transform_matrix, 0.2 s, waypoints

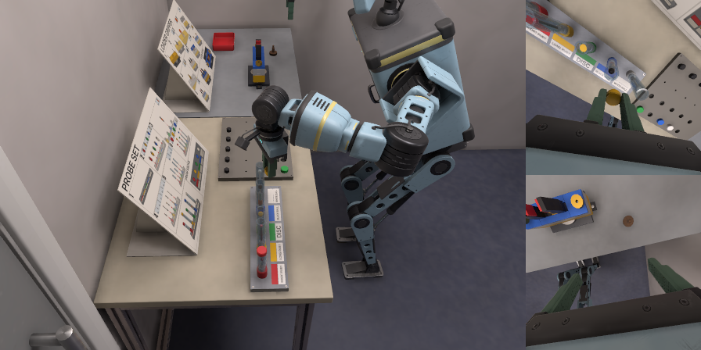R 380 -441 218, 0 0 -100, 0 -100 0, 110. L 486 435 161, 0 -1 -100, 37 -93 1, 24. Base. Camera 516 1237 935, -1 -71 -70, -100 2 0
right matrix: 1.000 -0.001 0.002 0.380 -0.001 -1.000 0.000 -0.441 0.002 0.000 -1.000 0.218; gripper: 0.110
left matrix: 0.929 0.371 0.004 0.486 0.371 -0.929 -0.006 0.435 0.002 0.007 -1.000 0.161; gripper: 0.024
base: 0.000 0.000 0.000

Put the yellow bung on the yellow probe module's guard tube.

left matrix: 0.906 0.423 0.005 0.494 0.423 -0.906 0.004 0.488 0.006 -0.002 -1.000 0.171; gripper: 0.000
